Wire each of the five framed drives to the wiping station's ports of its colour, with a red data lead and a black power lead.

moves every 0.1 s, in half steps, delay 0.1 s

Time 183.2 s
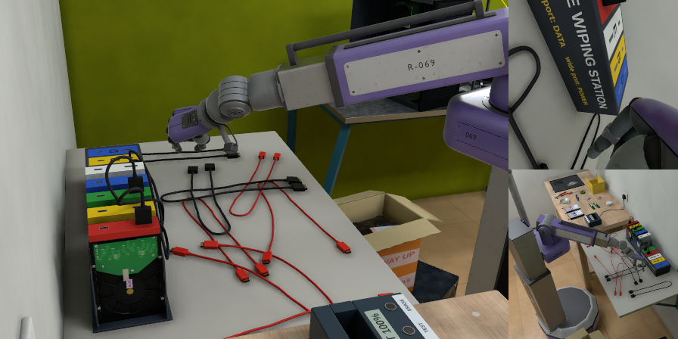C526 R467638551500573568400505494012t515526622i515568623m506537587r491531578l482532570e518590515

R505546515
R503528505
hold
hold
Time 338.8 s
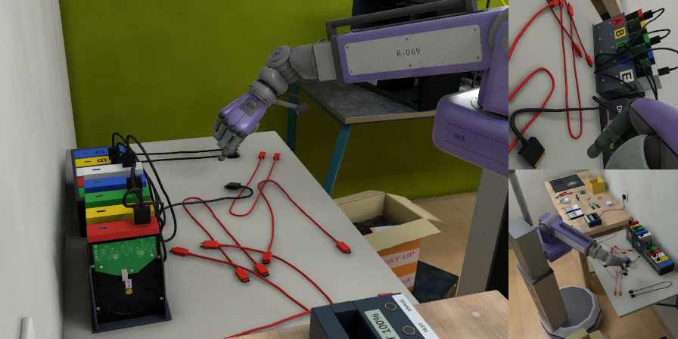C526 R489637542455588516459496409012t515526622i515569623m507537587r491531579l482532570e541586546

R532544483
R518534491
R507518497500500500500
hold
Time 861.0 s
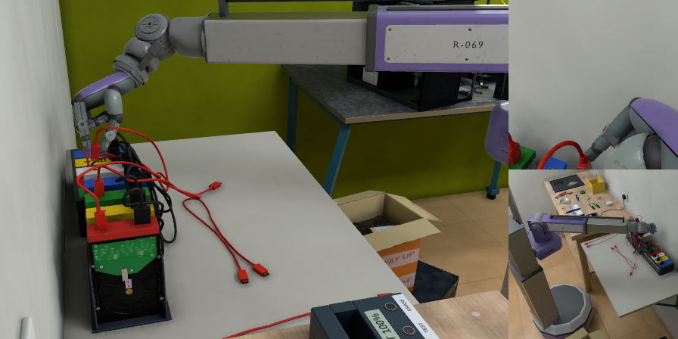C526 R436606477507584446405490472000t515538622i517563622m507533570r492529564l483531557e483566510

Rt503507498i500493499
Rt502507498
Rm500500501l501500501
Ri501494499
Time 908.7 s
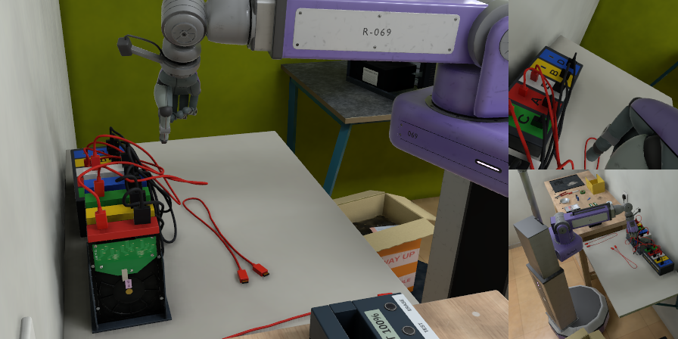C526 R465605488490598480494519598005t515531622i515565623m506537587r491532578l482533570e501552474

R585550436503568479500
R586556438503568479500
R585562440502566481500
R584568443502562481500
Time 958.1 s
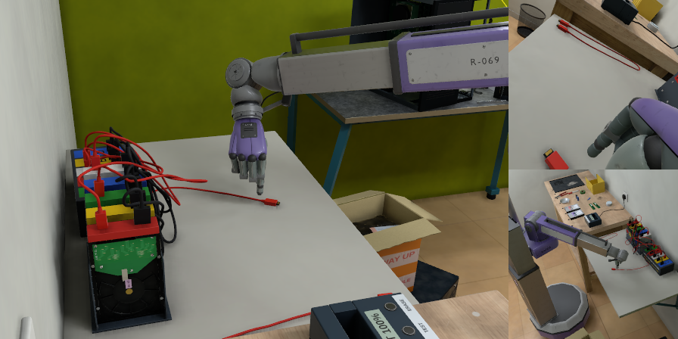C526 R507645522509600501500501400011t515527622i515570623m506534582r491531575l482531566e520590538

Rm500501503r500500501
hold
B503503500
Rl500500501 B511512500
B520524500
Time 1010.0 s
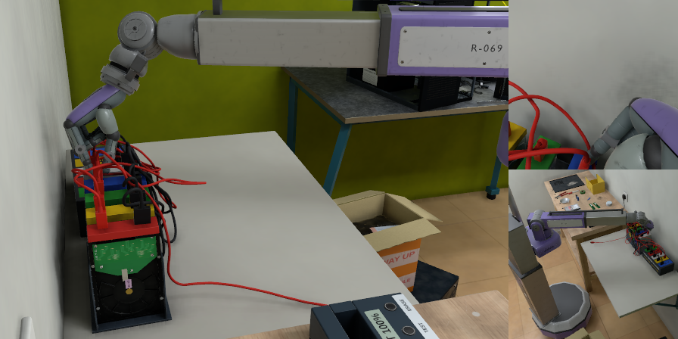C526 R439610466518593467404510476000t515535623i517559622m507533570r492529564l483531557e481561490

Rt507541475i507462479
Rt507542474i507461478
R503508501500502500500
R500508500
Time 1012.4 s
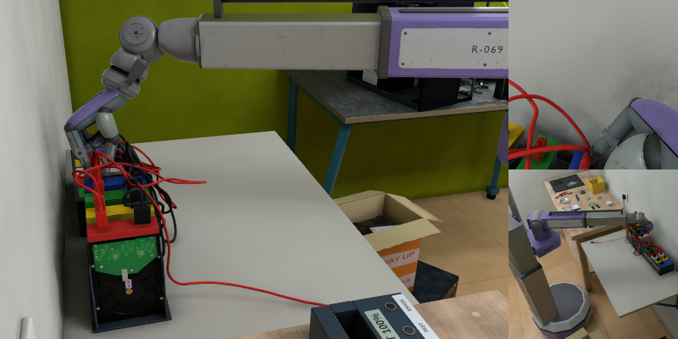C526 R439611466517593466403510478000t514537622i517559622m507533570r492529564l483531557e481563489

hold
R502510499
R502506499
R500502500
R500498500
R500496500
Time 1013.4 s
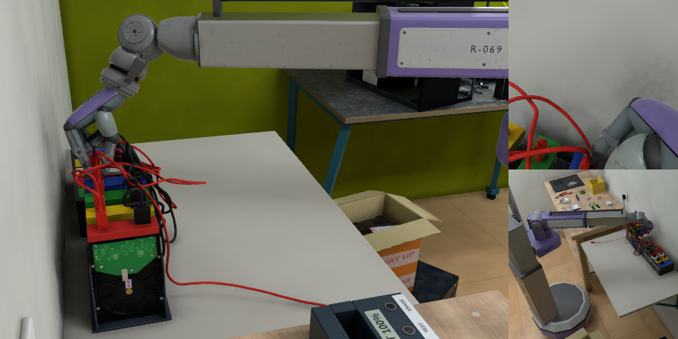C526 R438611466518593467403511478000t514536622i517559622m507533570r492529564l483531557e481562489

hold
R501498502t507538478i507464481m500500501r499500500
R500500500t504522489i503479492m500501507r499501506l500500502
Rt502501498i500499500m500502512l500499509
Rt501493500i498507501m500502510r499502512l500501512
Rt501493500i498508501m499503509
Rt501494500i498508501m499502506
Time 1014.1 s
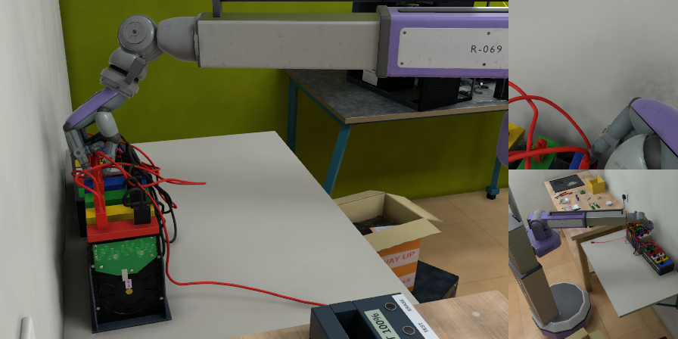C526 R438611466518593467403510478000t514534622i517560622m507534579r491530570l482530562e481562489

R503492501t501497500i500503500r500501502l500501503
R501486502t501500500l500501503
R500474504t500501500i500499500l500501503
R499464507
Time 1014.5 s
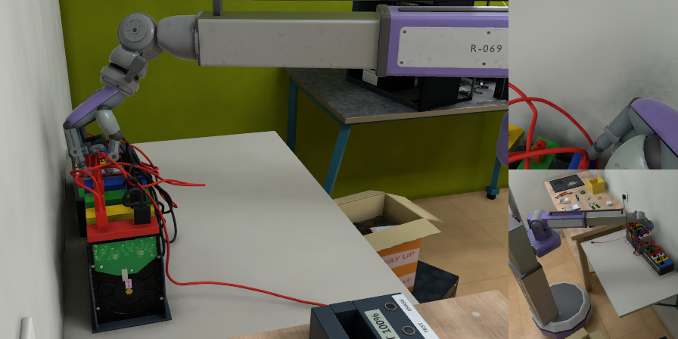C526 R438610466517593467403510478009t515528622i515567623m506536586r491531578l482532569e481561489

R497446512l500500501
R496432515
R497422517
R498422514
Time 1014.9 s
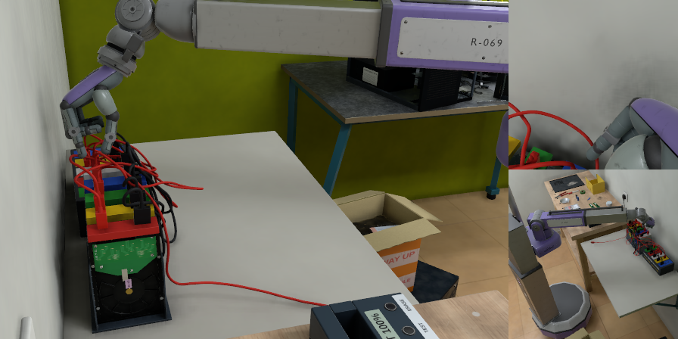C526 R437601468517593467403510478007t515529622i515566623m506536586r491532579l482532571e480553491

R500448509
R501476502
R502496499
hold
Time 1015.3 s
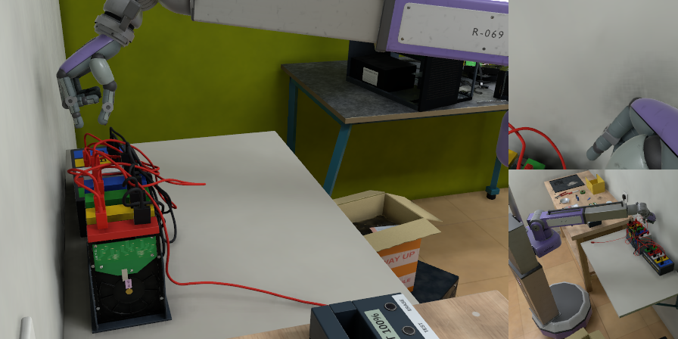C526 R437590470517593467403510478007t515529622i515566623m506536586r491532579l482532571e479544493

hold
B501503500
B503513500
B506528500
B508541500
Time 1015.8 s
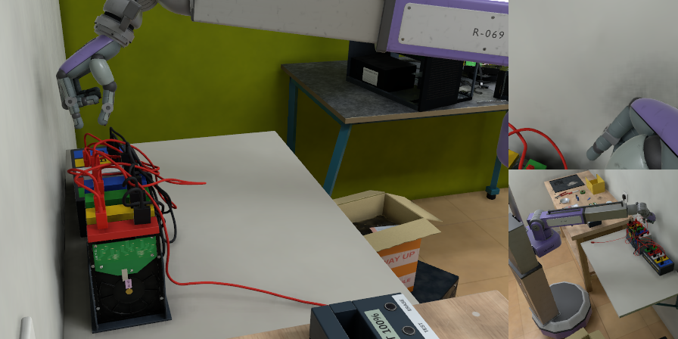C526 R437591469518593467403510478007t515529622i515566623m506536586r491532579l482532571e480544491

B510551500
B512558499
B513559499
B513557500
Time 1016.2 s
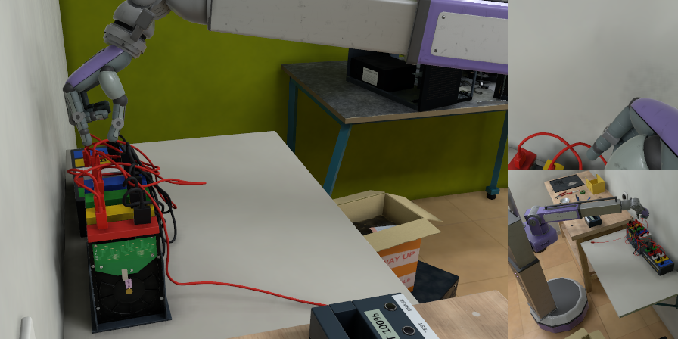C526 R446590449517593467403510478007t515529622i515566623m506536586r491532579l482532571e489544472

B511551500
B509543500
B506529500
B503515500
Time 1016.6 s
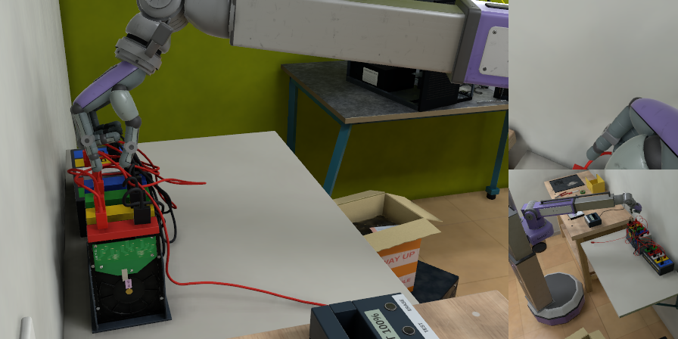C526 R455590428517593467403510478007t515529622i515566623m506536586r491532579l482532571e497544451

B502508500
B505515500
B510529500
B514542500
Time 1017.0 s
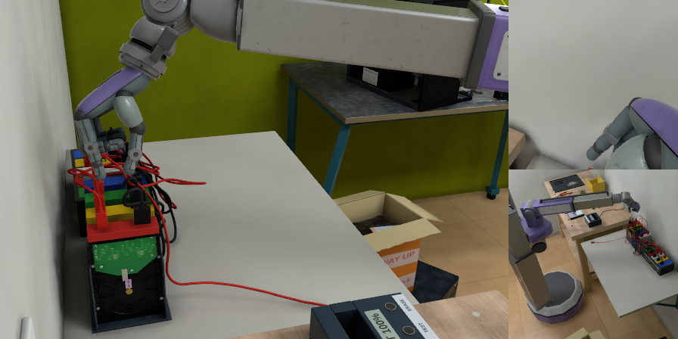C526 R456590424517593467403510478007t515529622i515566623m506536586r491532579l482532571e499544445

B518551500
B520557500
B520559499
B519556499
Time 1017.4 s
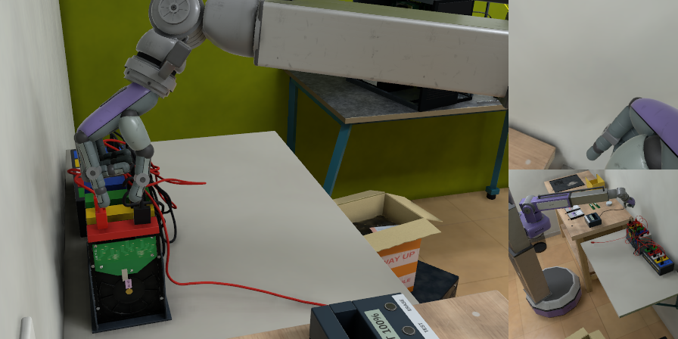C526 R462590402517593467403510478007t515529622i515566623m506536586r491532579l482532571e505544424

B517549500
B514540500
B510529500
B505514500
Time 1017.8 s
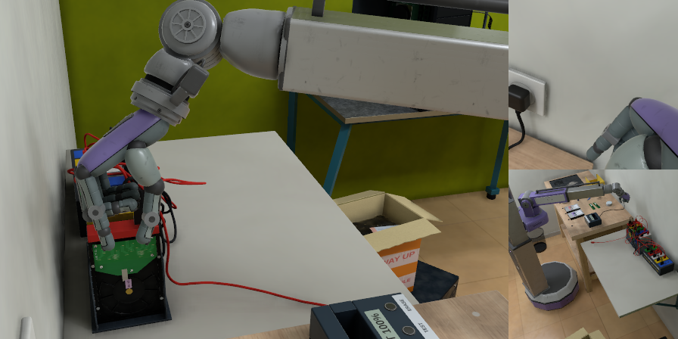C526 R468590380517593467403510478007t515529622i515566623m506536586r491532579l482532571e511544403

hold
hold
hold
hold
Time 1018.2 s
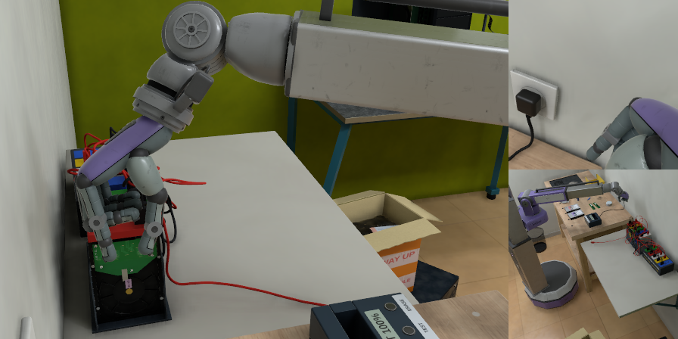C526 R469590377517593467403510478007t515529622i515566623m506536586r491532579l482532571e512544400

hold
hold
R527506510504506498500t500501500i500499500
R553514519508512494500
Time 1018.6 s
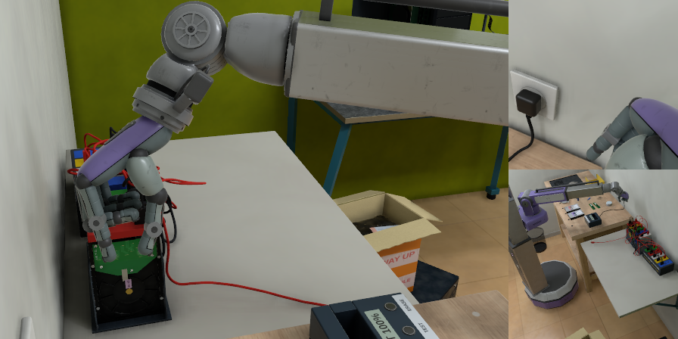C526 R469590377517593467403510478007t515529622i515566623m506536586r491532579l482532571e512544400

R577522528516524486500t501510497i502489498m500500499r500499497l501500499
R585528535524534480500t500501500i500499500m500500501r500499499l501500500
R588534542530542475500t500505499i501495499m501500500
R591536548533546471500t499498501i499503500m500500501
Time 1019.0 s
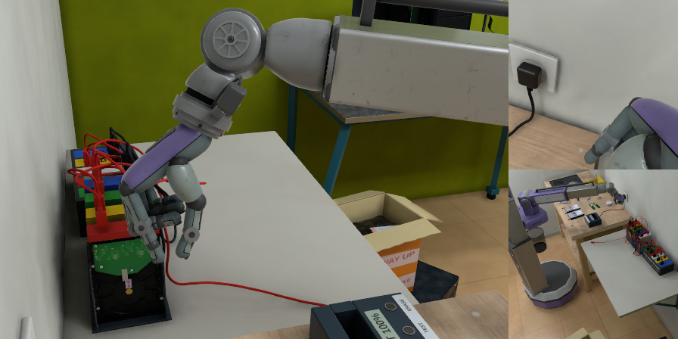C526 R482595382520594473402519494000t516534621i516560622m506536586r491531578l482532570e524545398

R588538551533550471500
R587540554535550470500i499503501
R583542554535548470500r500500499
R579542556535548470500
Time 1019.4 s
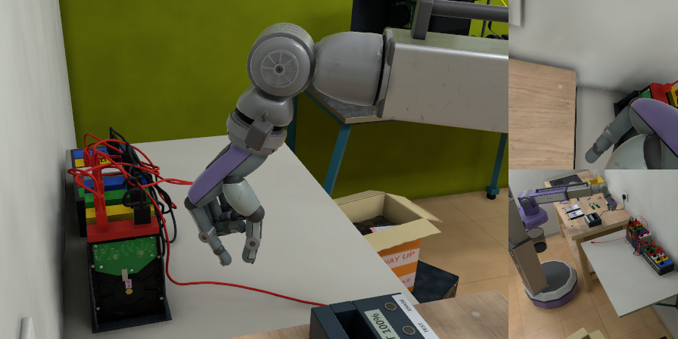C526 R500602392531594484411535531002t515533622i516563622m506536587r491531579l482532570e535547392

R577544556537550470500
R576546557537550470500
R571548557535550470500
R570548560535550470500
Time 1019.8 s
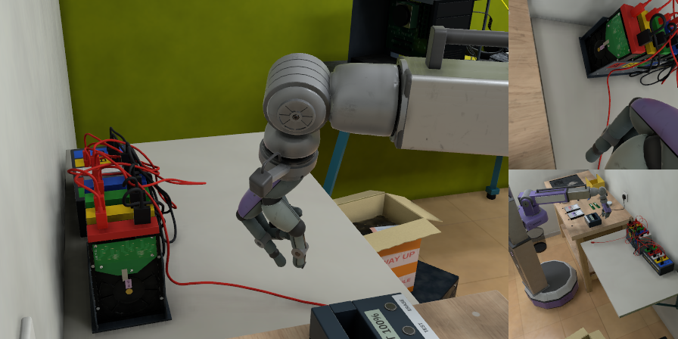C526 R516611403545589492435539565002t515533622i516563622m506536587r491531578l482532570e538555389

R567552562535550470500
R562554561535550470500
R558556561534550469500
R554560563534548469500
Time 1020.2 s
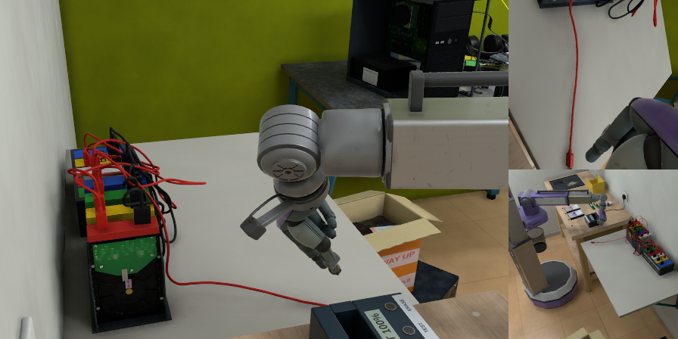C526 R529621415559580493469531590002t515533622i516563622m506536587r491531578l482532570e536568392

R548566564535548470500
R543572564533546471500
R529570553525534477500
R518566542516522486500
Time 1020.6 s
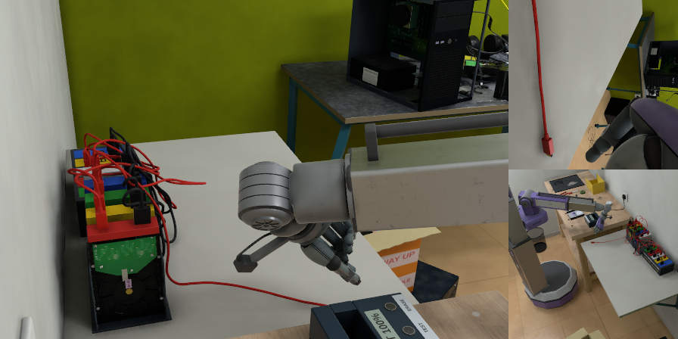C526 R540633426571569488504513599002t515533622i516563622m506536587r491531578l482532570e530587401

R506556526508510494500
R502544514
R500526504
hold
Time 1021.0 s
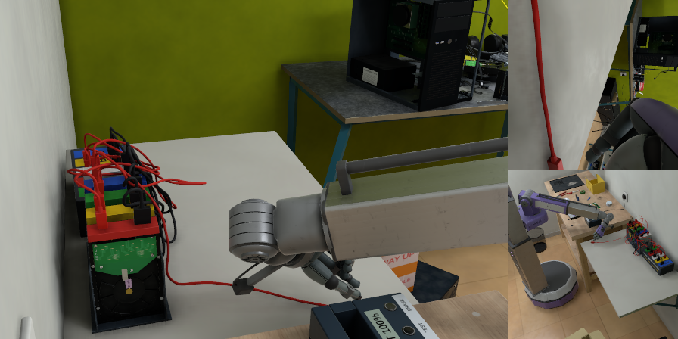C526 R542644432574566485515505599002t515533622i516563622m506536587r491531578l482532570e527600407

hold
hold
hold
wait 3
R505508497500502500500t500502500i500498500
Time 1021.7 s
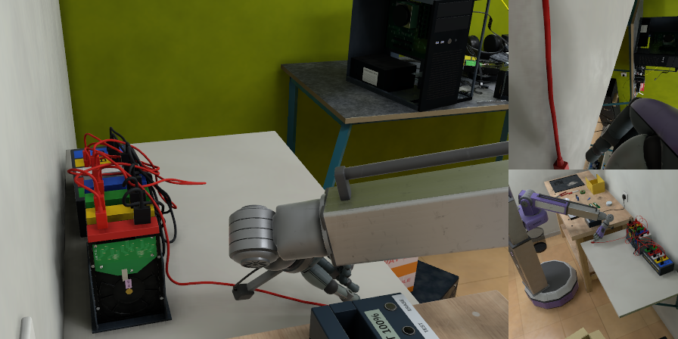C526 R542646433574566486515505599002t515533622i516563622m506536587r491531578l482532570e527601407

R512518497t501508498i501492498m500499498r500499497l500500499
R516524497500504500500t500502500i500497500m500500499r500500499l500501501
R514524498t500499500i500501500m500501500
R510522498t499496501m500501501
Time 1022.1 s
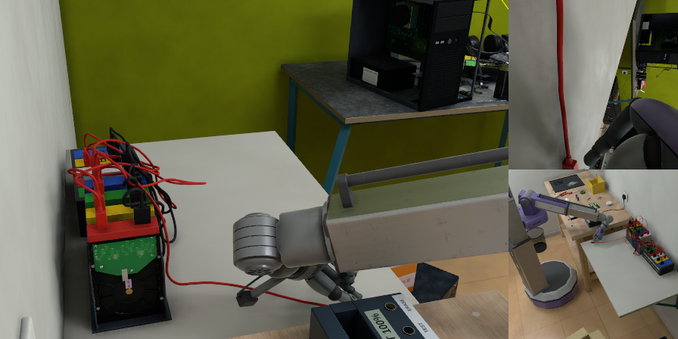C526 R544649432574566484517505598000t515537621i516559622m506536586r491531578l482532570e528604407

R504520498
R502514499
R500510500
R502506499
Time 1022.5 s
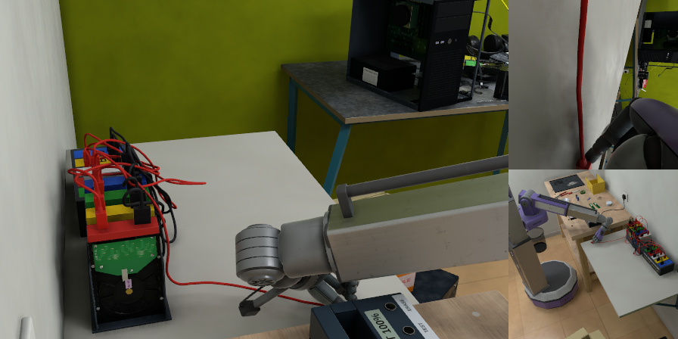C526 R545653432574565484517505598000t515534622i516561622m506537587r491532578l482532570e529608407

R500504500
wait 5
Ri500501500
hold
hold
hold
hold
Ri500499499
Ri500497499
Ri501496499
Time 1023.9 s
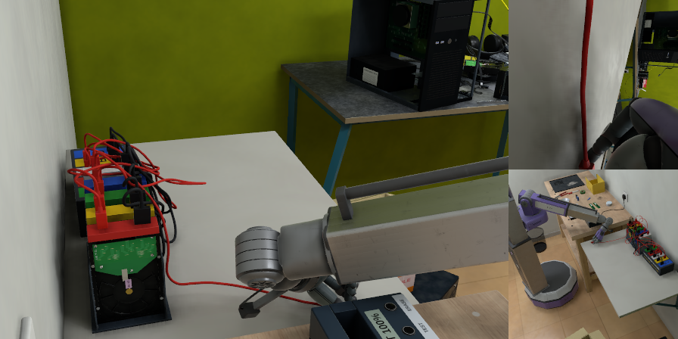C526 R545654432574565484517505598001t515533622i516562622m506537587r491532578l482532570e528608407

Ri501494499
Ri501492498
Ri501492498
Ri501493498
Rt501506498i500501501
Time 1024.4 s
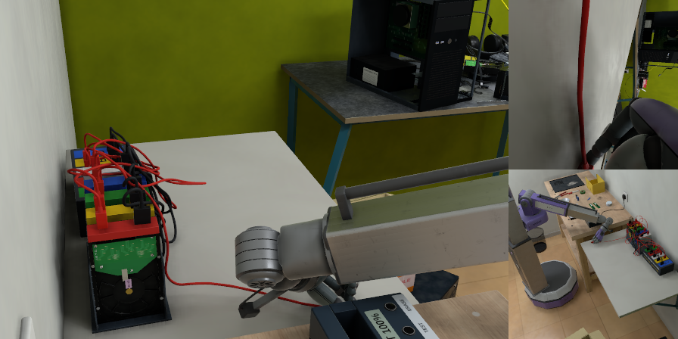C526 R544654432574566484517505598000t515533622i517556620m506537587r491532578l482532570e528609407

Rt504525490i502490497m500498497r500499497l501499498
Rt506539477i505475487m501498496r500499496l501499496
Rt507541473i506468480m501498496r500499496l502499496
R503502501t506534481i505473486m500498496r500499496l502500496
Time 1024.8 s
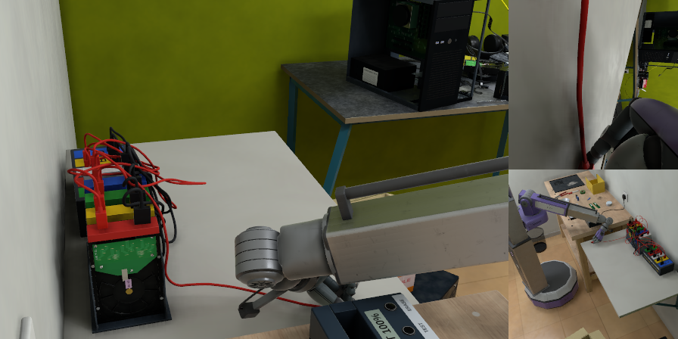C526 R544654432574566484517505598000t515538621i517556621m506535585r491531576l482532568e528608407

Rt505529487i504476490m500498496r500499496l502500496
Rt506528487i504477490m500498496r500499496l501499496
Rt507527488i504479491m500499496r500499496l501499496
Rt506521491i502486495r500499496l500499496
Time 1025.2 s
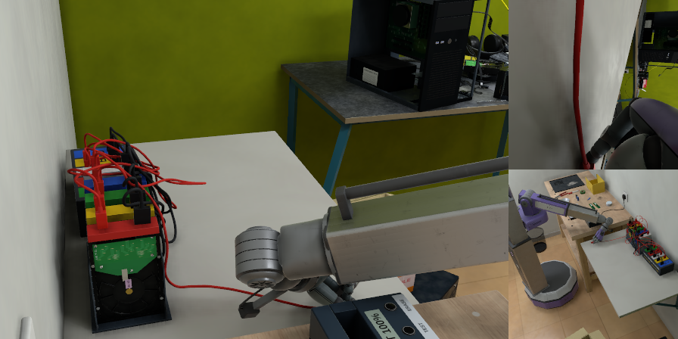C526 R544654432574566484517505598000t513539621i517556621m506535582r491530572l484531563e528608407

Rt505517494i501491497m500499496r500499496
R503498501t505516494i501492497m501499496r500499496l500500498
R501498502t505515495m501499496r500500496l500501498
R501498502t505513495m500499496r500500496
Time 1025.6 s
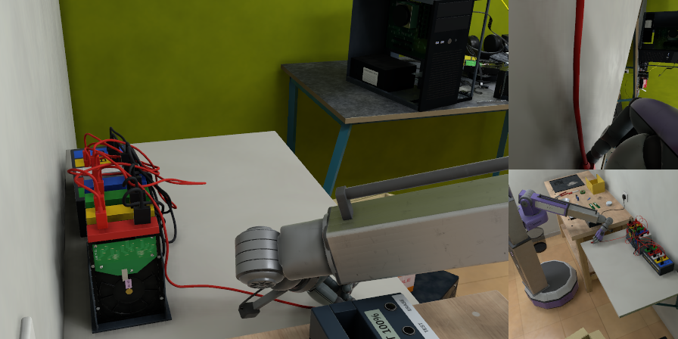C526 R544654432574566484517505598000t513539622i517557621m506534579r492529568l483530559e528608407

R501498502t503508497i501493498m500499496
Rt502505499i500498500m500499496r500500497
R503496501r500501498l501500502
R502492499m500500499r500501500l501500503
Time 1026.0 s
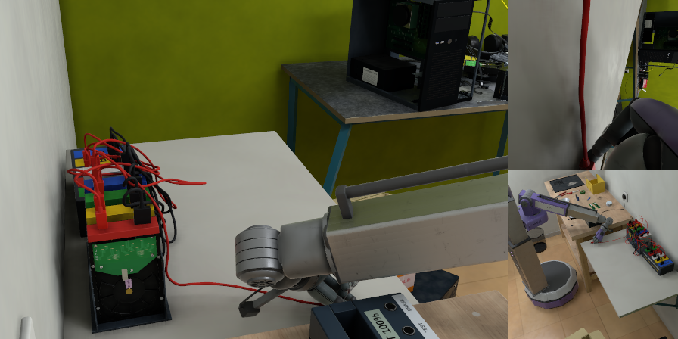C526 R545654432574566484517505598000t515539622i516560622m507533574r492528565l483531557e529608408

R502486499t501507498i501494498m500500501l501500504
R500478500
R500468500
R500460500
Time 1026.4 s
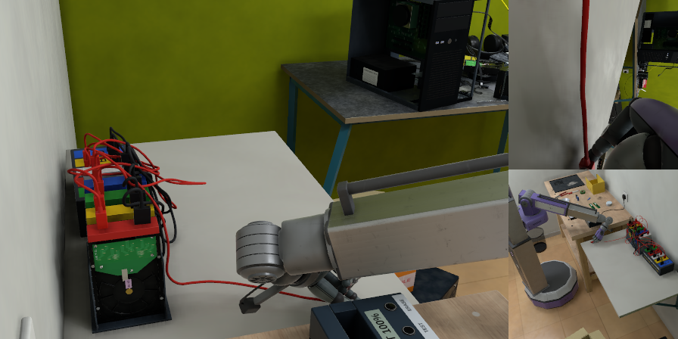C526 R545652432574566484517505598000t516540622i516560622m507533573r492529567l483531559e529606408

R502464499t500507498i501493499m500500501r500500499l500500502
R502478499
hold
hold
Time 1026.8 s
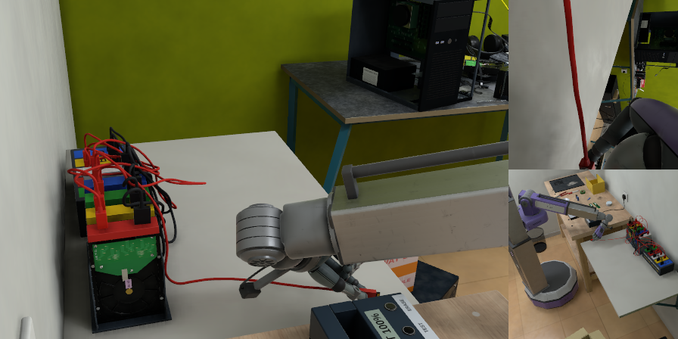C526 R545645432574566484517505598000t515540623i516560622m507533574r492529567l483531560e529601407

hold
hold
R503468501499498507500
R504436503498496514500
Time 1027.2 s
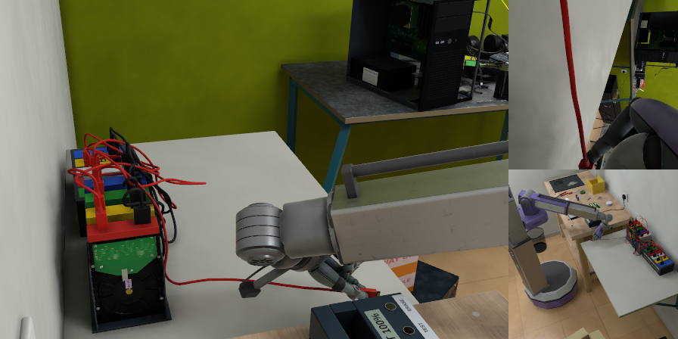C526 R545645432574566484517505598000t515539623i516559622m507533574r492529567l483531560e529601407

R504406505497496526500
R505394506496494533500
R505384511494492538500
R503382516494490543500t500508497i501493498
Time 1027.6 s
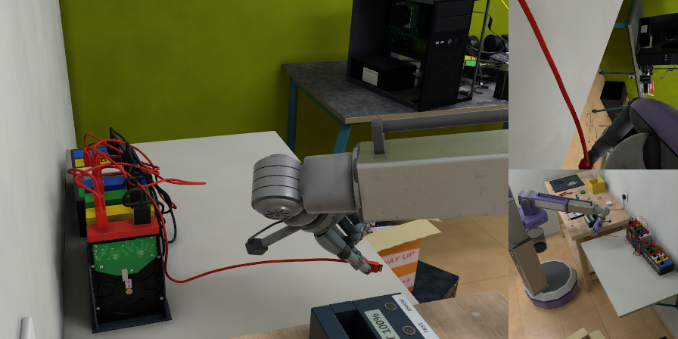C526 R545630433563576485513509599000t515539623i516559622m507533574r492529567l483531560e536582408

R499382521493490545500t500510497i501491498m500500499r499500498l501500500
R496384524493492545500t501511496i502489497m500500498r500500497l501500499
R494388529494492543500i502487496m500499497r500500496l501500498
R492392530494492538500t501513495i502486496
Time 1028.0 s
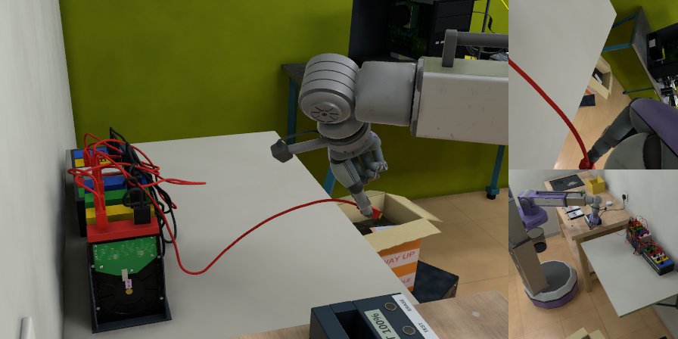C526 R543607437539591484503516599000t514539623i516559622m507533573r492529566l483531559e551556411

R490398531496492533500t502514495
R490412527497494526500m500500498
R495444518i502489497
Rt503516494l501500500
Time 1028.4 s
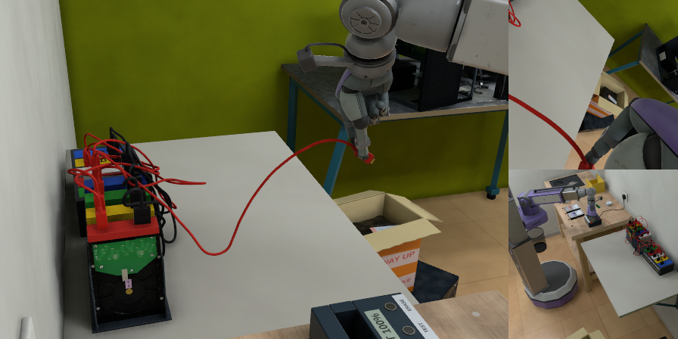C526 R541588443518597482493519598000t514538623i517557621m507533571r492529564l483531557e561537416

R500496500501500502500
hold
hold
R500500500
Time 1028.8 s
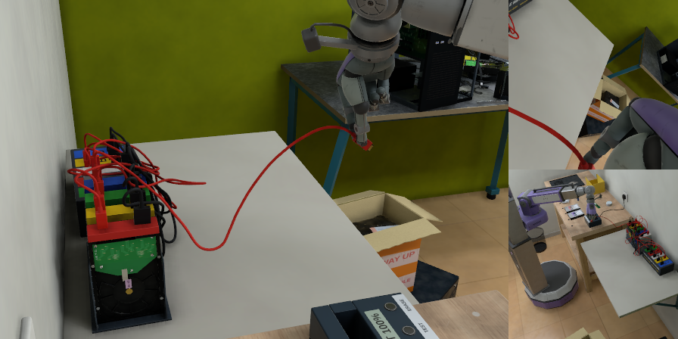C526 R541585444515597482492519598000t514538623i517557621m507533571r492529564l483531557e562535417

B500499500
B498494500
B495485500
B491474500
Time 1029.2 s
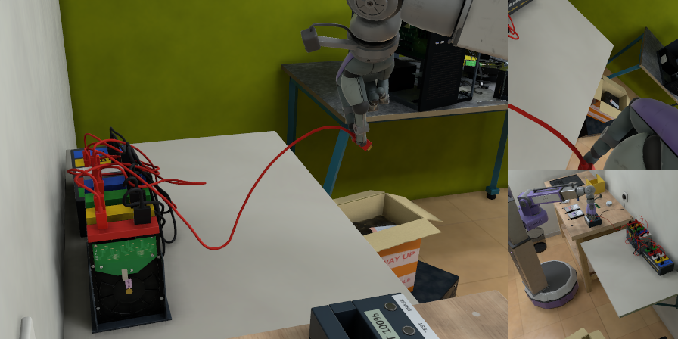C526 R540585444515597483492519598000t514538623i517557621m507533571r492529564l483531557e561535418

B488465500
Rt504515494i501491497 B485457500
Rt503511496i500495499 B483451500
Rt503509497i500498499m500500501l501500501 B481446500
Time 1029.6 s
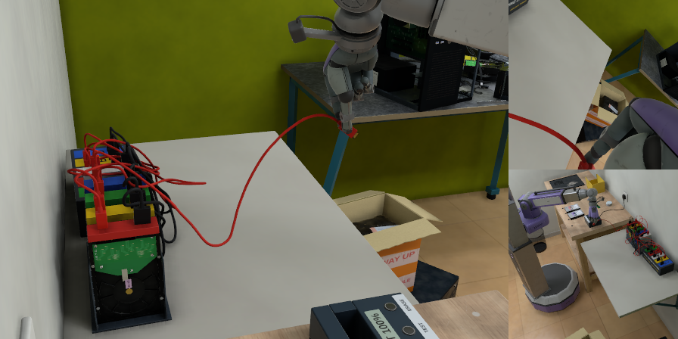C526 R536585458515597483492519598000t514538623i517557621m507533571r492529564l483531557e558535432

Ri500497499m500500502r499500500l501500503 B481443500
Rm500500503r499500501 B480441500
Rm500500503r499500502l501500503 B480442500
B480443501
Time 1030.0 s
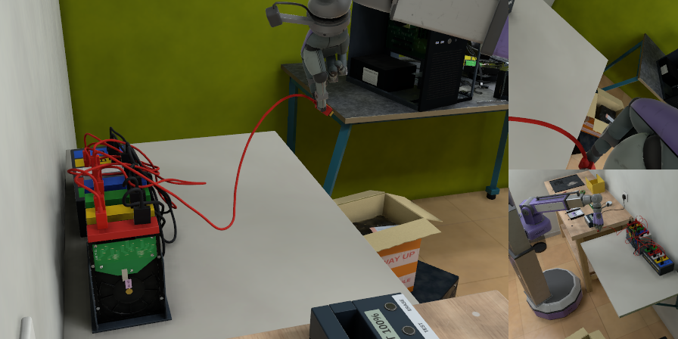C526 R530585480515597483492519598000t515540623i516560622m507533572r492529565l483531558e551535456

B482447501
B483452500
B486460499
Rt501507498i501494499m500500502l501501502 B489468500
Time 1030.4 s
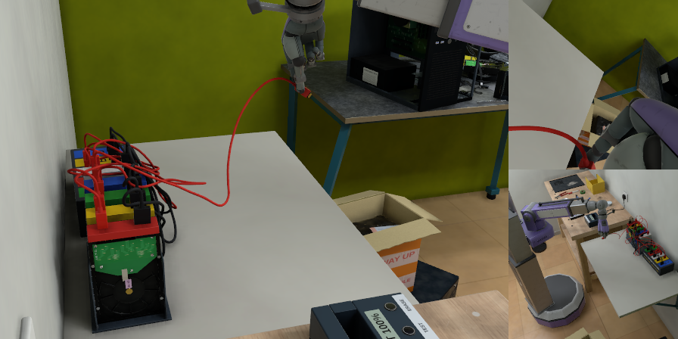C526 R524585504516597482492519598000t515540623i516560622m507533573r492529567l483530559e544535479

B492476500
B495486500
B499492500
B503488500
